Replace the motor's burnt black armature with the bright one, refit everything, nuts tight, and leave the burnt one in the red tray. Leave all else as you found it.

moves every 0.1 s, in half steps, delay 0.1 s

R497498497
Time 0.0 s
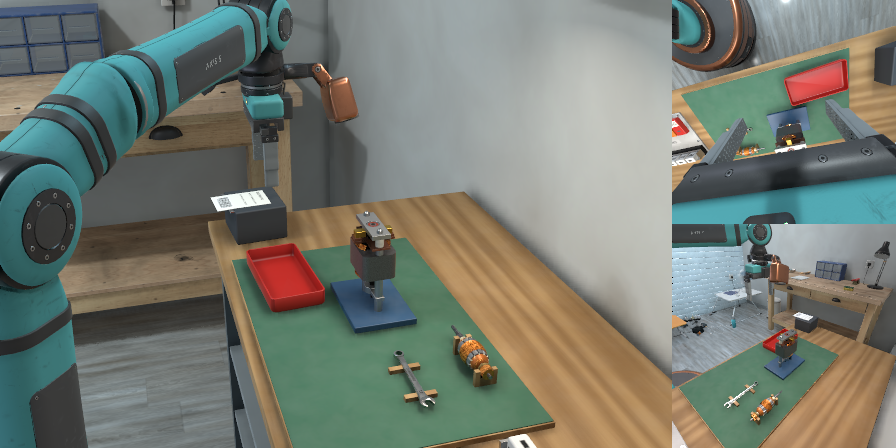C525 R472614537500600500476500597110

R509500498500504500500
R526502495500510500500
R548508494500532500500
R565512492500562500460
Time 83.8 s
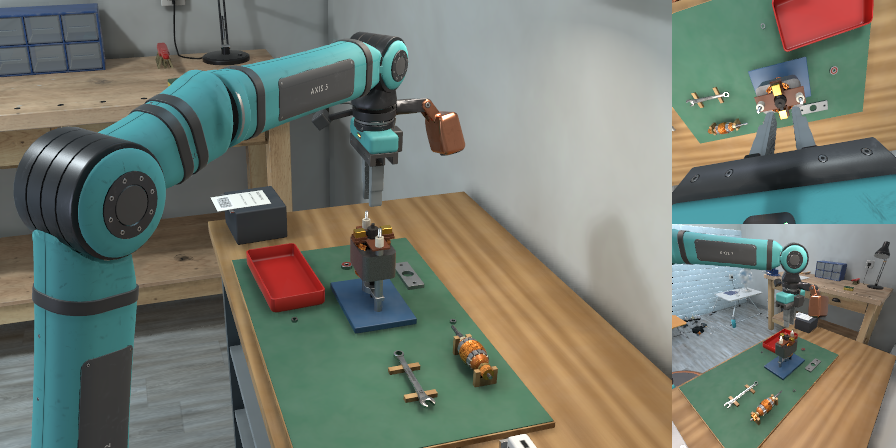C525 R516630542499600500474499597023

R512528454
R505524476
R500516492
R497508497
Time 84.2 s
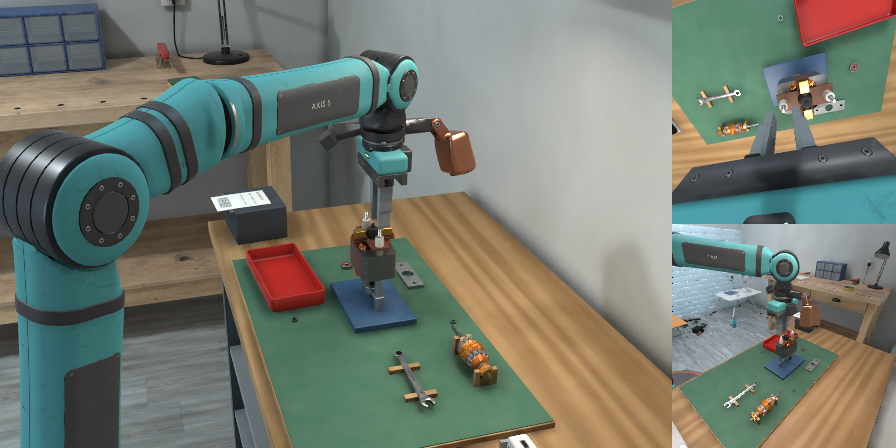C525 R518635534499600500474500597023

hold
R499498499
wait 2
R499506499
R497518497
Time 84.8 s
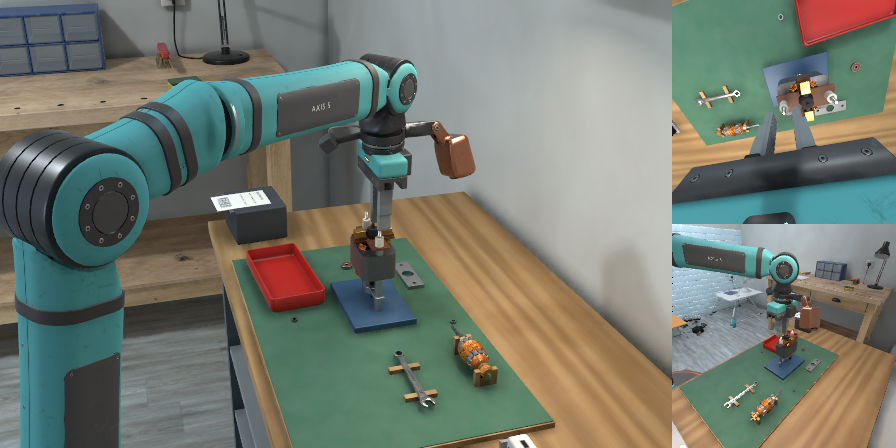C525 R518636534500600500474500597023

R497530497
R497534497
R499530499
R499524499
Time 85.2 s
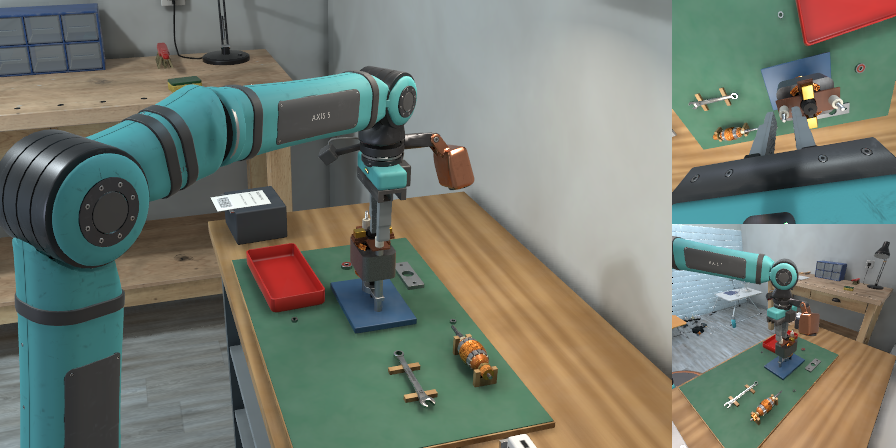C525 R518642534500600500474500597023

hold
hold
R500498497
R500498497501500499477
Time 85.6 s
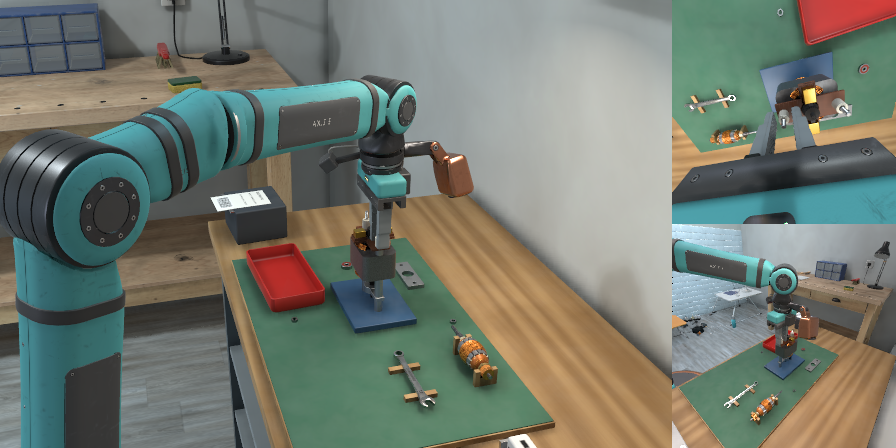C525 R518644534500600500474500597023

hold
hold
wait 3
R497482497
R497464497
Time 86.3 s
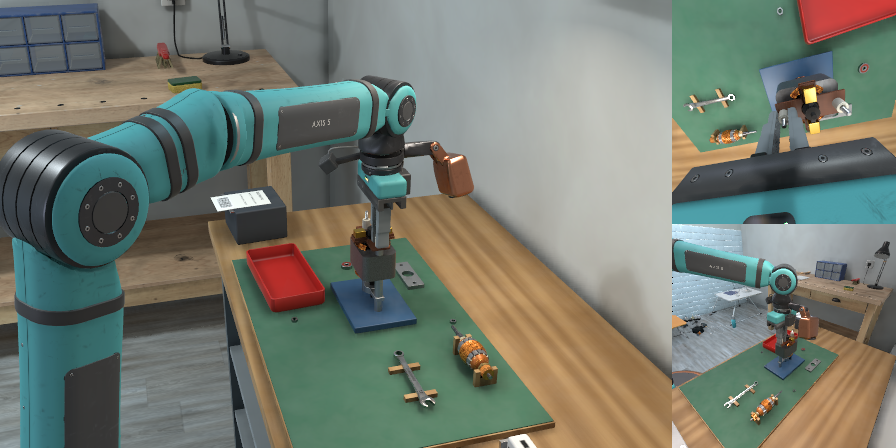C525 R518645534500600500474500597013

R497448497
R497440497
R493432495
R485430489
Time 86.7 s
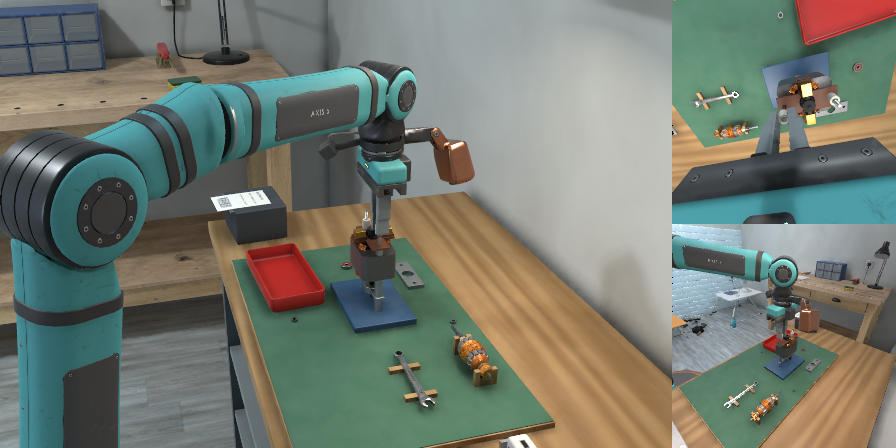C525 R518637534500600500474500597013

R470446479
R453472467
R435510456
R423542448
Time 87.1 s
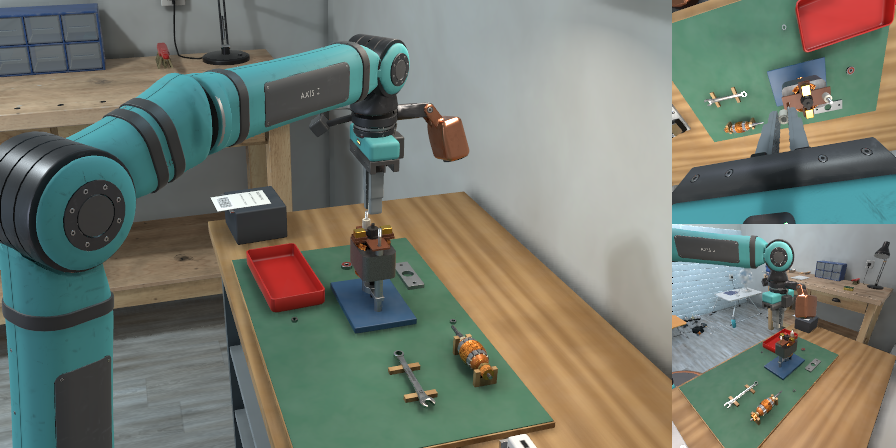C525 R513628531500600500474500597013

R418568442
R416584441
R419594444
R422600447
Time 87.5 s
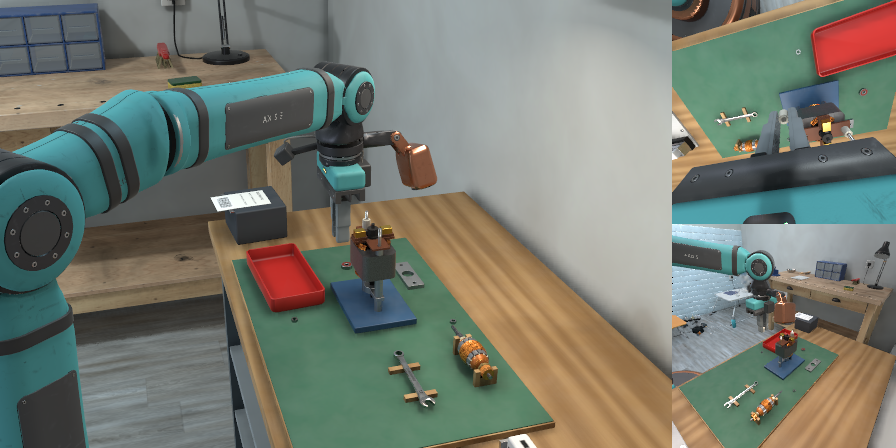C525 R500639522500600500474500597013

R427604450
R429608451
R435608456
R442604461
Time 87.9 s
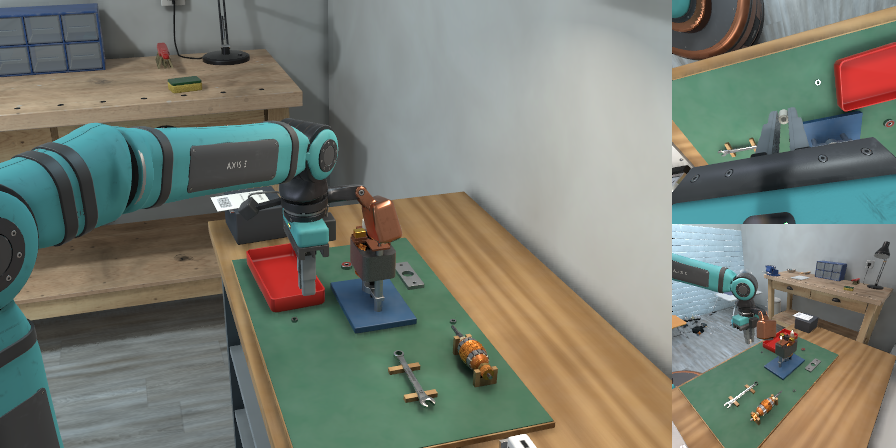C525 R487657513500600500474500597013

R457590471
R473572479
R486550488
R492532494
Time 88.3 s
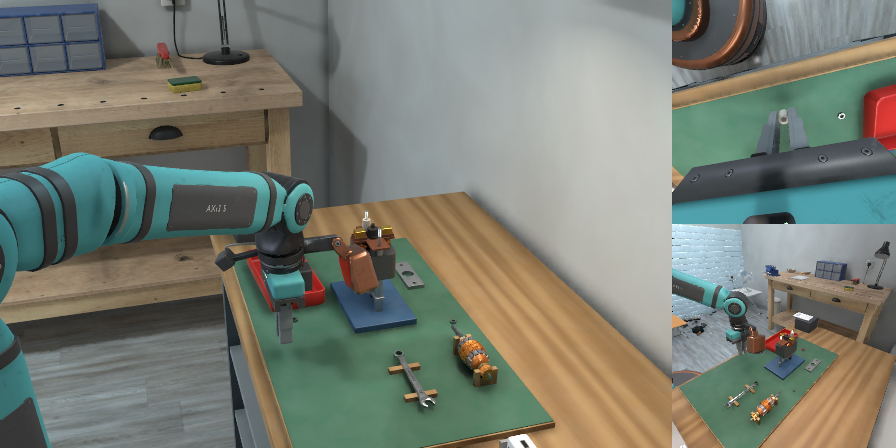C525 R479675507500600500474500597013

R496516498
hold
hold
hold
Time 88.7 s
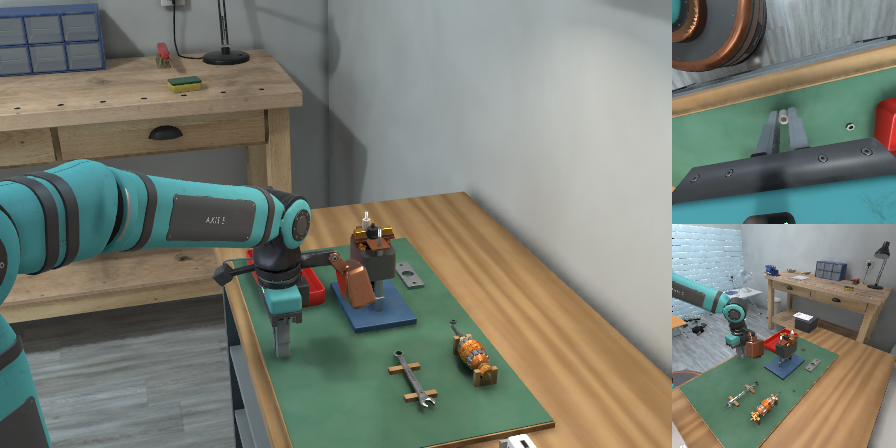C525 R478679507500600500474500597013

hold
R499498499500500500510
hold
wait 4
R499480499
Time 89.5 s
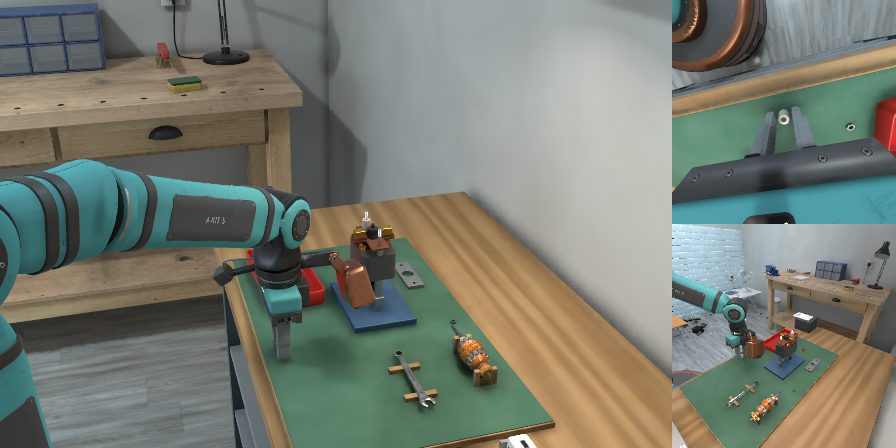C525 R478679507500600500474500597023

R500462500
R504438504
R512422513
R527406532
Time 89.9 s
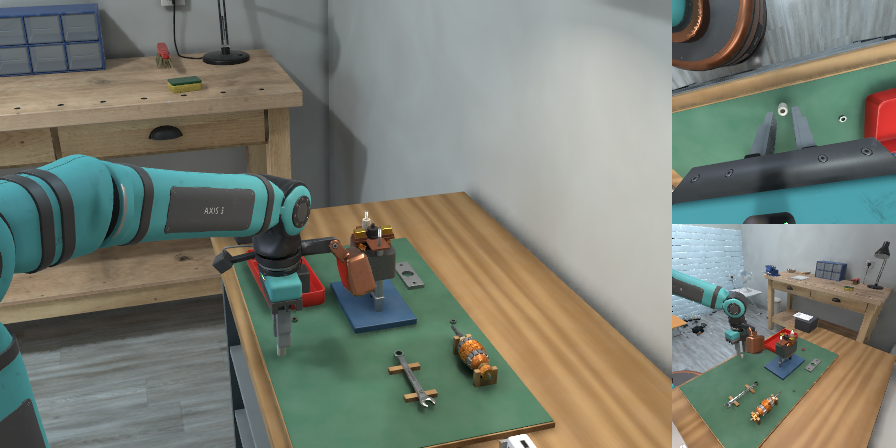C525 R478672507500600500474500597023

R542396551
R554396568
R562402576
R568408584
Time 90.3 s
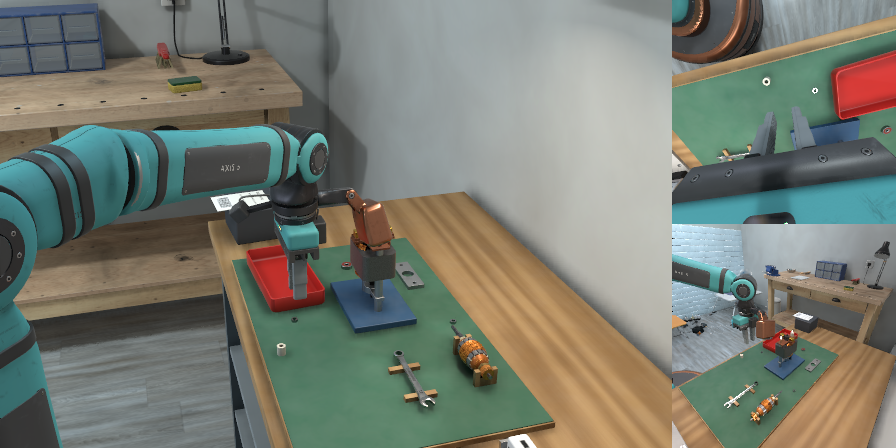C525 R486654517500600500474500596023

R572414588
R575422591
R575428594
R575440594
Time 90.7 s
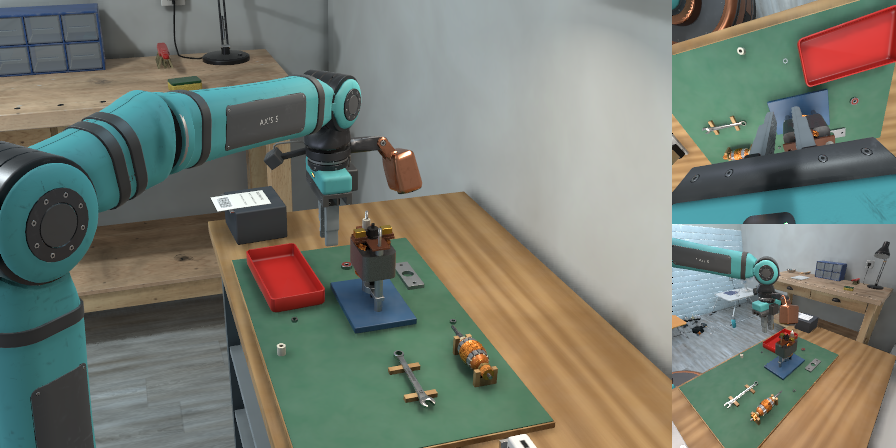C525 R498640533500600500474500597023

R572452591
R560474575
R547494557
R527512532
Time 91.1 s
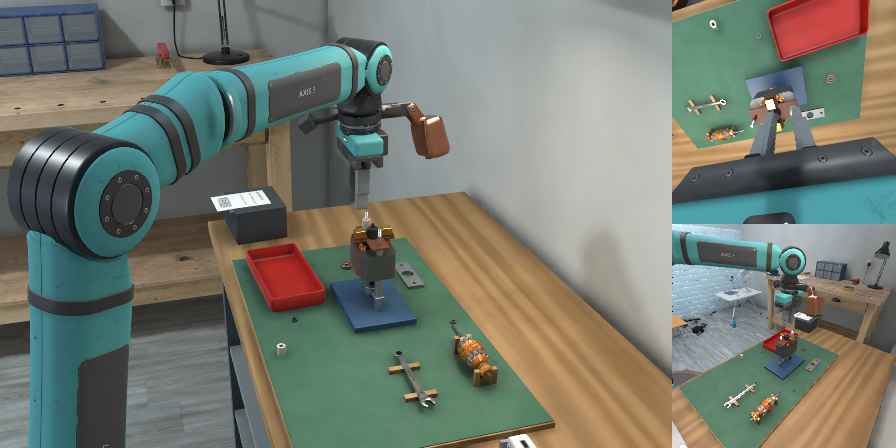C525 R510632548500600500474500596023

R512520513
R501516501
R500510497
hold
